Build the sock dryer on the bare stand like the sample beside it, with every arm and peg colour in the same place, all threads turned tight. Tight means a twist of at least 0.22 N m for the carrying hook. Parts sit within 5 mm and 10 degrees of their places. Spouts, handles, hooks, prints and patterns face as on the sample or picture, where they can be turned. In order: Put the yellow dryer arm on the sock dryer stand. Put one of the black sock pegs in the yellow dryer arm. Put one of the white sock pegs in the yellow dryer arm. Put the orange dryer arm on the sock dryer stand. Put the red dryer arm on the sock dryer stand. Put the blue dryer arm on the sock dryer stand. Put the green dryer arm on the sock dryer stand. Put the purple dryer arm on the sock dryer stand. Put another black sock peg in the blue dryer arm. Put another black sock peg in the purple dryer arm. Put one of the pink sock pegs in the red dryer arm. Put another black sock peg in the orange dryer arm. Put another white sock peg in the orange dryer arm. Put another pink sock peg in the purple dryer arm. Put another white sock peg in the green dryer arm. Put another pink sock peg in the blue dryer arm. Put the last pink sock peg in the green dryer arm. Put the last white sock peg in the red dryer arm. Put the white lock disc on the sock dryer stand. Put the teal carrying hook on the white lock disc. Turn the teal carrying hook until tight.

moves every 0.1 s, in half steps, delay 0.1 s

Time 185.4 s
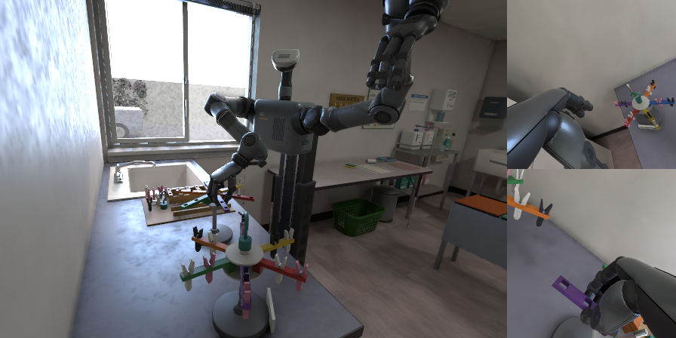C517 R478588446495600499409495458012t516533623i525562624m506561624r487542557e461513534 L571490388500600501573499569096t517513622i529394623m506393625r482393621e612503463

hold
hold
Rt503519494i499490497m500490496r500501500
R500502500t501507498i500497499m500497499
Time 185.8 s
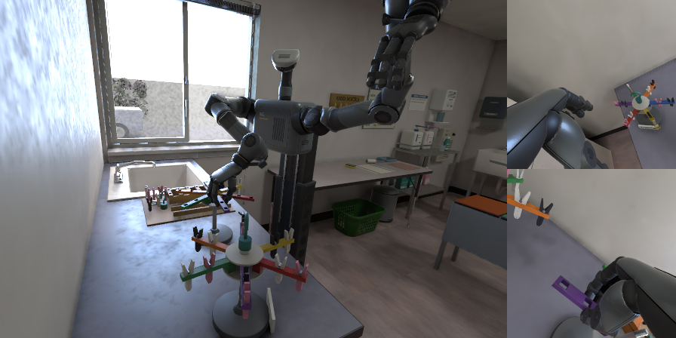C517 R478588446494600499409495458012t516533623i525562624m506561624r487542557e461513533 L571490388500600500573499569096t517513622i529394623m506393625r482393621e612503463

R500500500t500499500i500501500m500501500r500499500
Rt500499500i500501500r500499500
R500498500t500499500i500502500m500502500
R500494500t500498500i500502500m500502500
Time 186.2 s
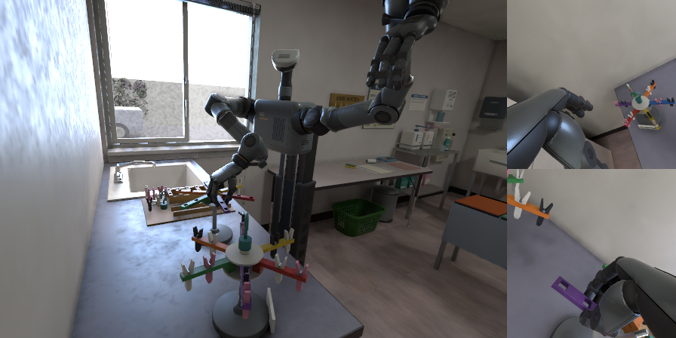C517 R478588446494600499409495458016t516531624i525564625m506563625r487542557e461513533 L571490388500600500573499569096t517513622i529394623m506393625r482393621e612503463

R500482500t500495500i500505500m500505500r500500502
R500472500m500504500r500499505
R498480501i500501500m500502500r500499505
R499494503t501499500r500499506
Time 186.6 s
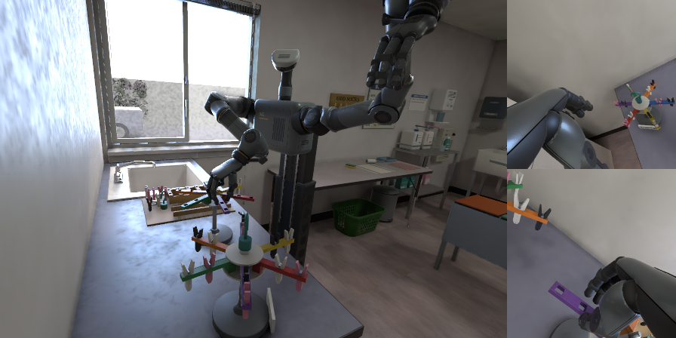C517 R478584446494600499409495458025t516526624i525568625m506568625r487541560e461512534 L571490388500600501573499569096t517513622i529394623m506393625r482393621e612503463

R501500502i500499500r500500505e504494498
R500500500r500500504
hold
Ri500501500
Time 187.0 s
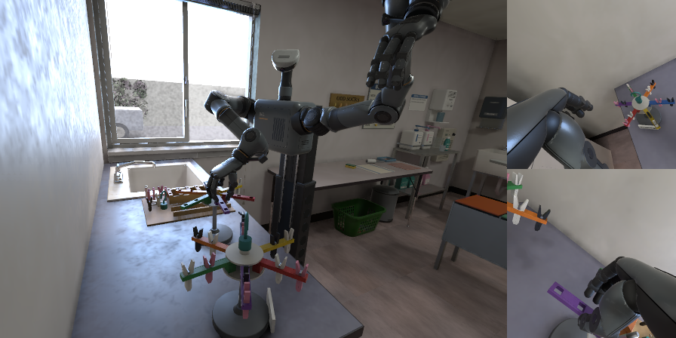C517 R478584446494600499409495458025t517526624i525567625m506567625r487540566e461511534 L571490388500600501573499569096t517513622i529394623m506393625r482393621e612503463

Rt500496501i501506502m500497498
Rt500484502i502518503m500484486
Rt500471500i503529500m500479470
Rt500467497i503530497m500482460
Rt500476496m500492466
